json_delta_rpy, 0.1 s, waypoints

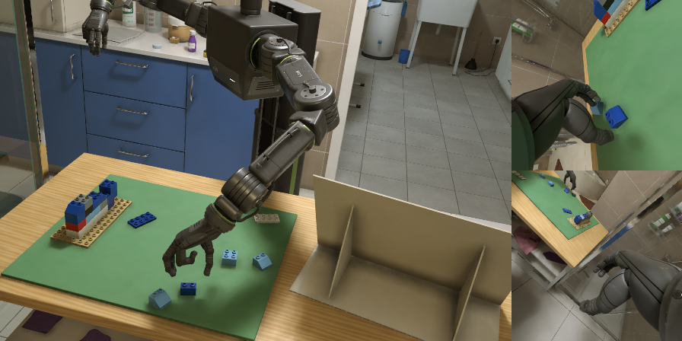R 439 -241 267, 0 0 -100, 61 79 0, 53, tips 13 6 104, 20 72 106, 6 72 105, -8 34 55, -18 33 50. L 507 616 61, 11 22 -97, -89 45 0, 54, tips 13 -6 104, 20 -72 105, 5 -72 105, -8 -34 55, -18 -33 50. Base. Camera 863 1365 742, -48 -74 -47, -86 50 9

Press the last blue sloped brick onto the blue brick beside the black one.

{"right": {"position": {"x": 0.1, "y": -0.9, "z": -0.3}, "rotation": {"roll": 0.0, "pitch": -0.2, "yaw": 0.8}, "thumb": {"thumb_x": 0.0, "thumb_y": -0.2, "thumb_z": 0.0}, "index": {"index_x": 0.9, "index_y": 0.3, "index_z": -0.1}, "middle": {"middle_x": 0.0, "middle_y": 0.5, "middle_z": 0.0}, "ring": {"ring_x": 0.0, "ring_y": -0.1, "ring_z": -0.4}, "little": {"little_x": -0.3, "little_y": 0.0, "little_z": -0.8}}, "left": {"position": {"x": -0.8, "y": 2.2, "z": -3.3}, "rotation": {"roll": -0.1, "pitch": -0.1, "yaw": -0.2}, "grip": 0.66, "thumb": {"thumb_x": 0.1, "thumb_y": -0.1, "thumb_z": 0.0}, "index": {"index_x": -0.1, "index_y": 0.5, "index_z": -0.1}, "middle": {"middle_x": -0.1, "middle_y": -0.4, "middle_z": 0.0}, "ring": {"ring_x": -0.2, "ring_y": -0.2, "ring_z": -0.2}, "little": {"little_x": 0.2, "little_y": 0.0, "little_z": 0.0}}, "base": {"forward": 0.0, "left": 0.1, "turn_left": -0.1}}
